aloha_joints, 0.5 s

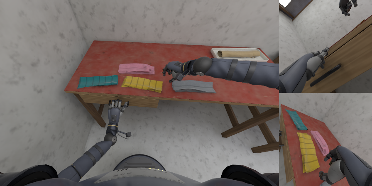R joints 90 54 -108 107 56 -31 39, 573 -161 922, 14 10 -98, 81 56 17, 22, tips 15 21 124, 15 72 125, 7 44 74, -10 40 66, -22 40 59. L joints -5 18 -37 78 -125 -45 142, 501 132 721, 88 -7 -47, -47 4 -88, 0, tips 65 -96 80, 23 -80 105, 4 -77 125, -13 -79 106, -29 -58 103. Torso joints 694. Base. Head 0 54. Camera 123 0 1396, 58 0 -81, 0 -100 0
[-0.090, 0.309, -0.653, 1.364, -2.185, -0.791, 2.474, 0.00, 0.065, -0.096, 0.080, 0.023, -0.080, 0.105, 0.004, -0.077, 0.125, -0.013, -0.079, 0.106, -0.029, -0.058, 0.103, 1.574, 0.938, -1.889, 1.871, 0.976, -0.533, 0.677, 0.22, 0.015, 0.021, 0.124, 0.015, 0.072, 0.125, 0.007, 0.044, 0.074, -0.010, 0.040, 0.066, -0.022, 0.040, 0.059, 0.694, 0.000, 0.000, 0.000, 0.001, 0.948]

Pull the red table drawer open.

[-0.053, 0.298, -0.667, 1.305, -2.190, -0.804, 2.501, 0.00, 0.065, -0.096, 0.080, 0.023, -0.080, 0.105, 0.004, -0.078, 0.125, -0.013, -0.079, 0.106, -0.029, -0.063, 0.105, 1.574, 0.938, -1.889, 1.870, 0.977, -0.533, 0.676, 0.22, 0.015, 0.021, 0.124, 0.015, 0.072, 0.125, 0.006, 0.044, 0.073, -0.010, 0.040, 0.066, -0.021, 0.040, 0.059, 0.694, 0.000, 0.000, 0.000, -0.001, 0.948]
